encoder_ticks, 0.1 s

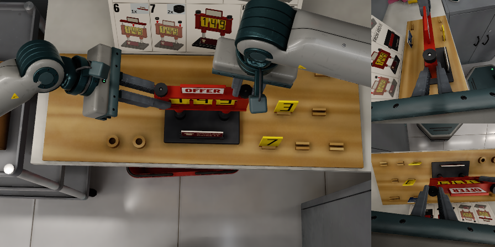R joints 92 29 -91 104 -88 89 -95, 586 -102 208, 0 0 -100, 18 98 0, 23. L joints 64 44 -73 104 -78 53 -43, 587 58 145, 0 -74 -67, -100 0 0, 15. Torso joints 841. Base. Camera 314 -18 1040, 24 3 -97, 3 -100 -3
3098,2379,1011,3228,1044,3064,969,23,2773,2547,1214,3228,1158,2656,1560,15,841,0,0,2048

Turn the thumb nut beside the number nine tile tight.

3113,2377,998,3227,1055,3055,1372,0,2777,2549,1216,3229,1161,2660,1562,0,836,0,0,2048
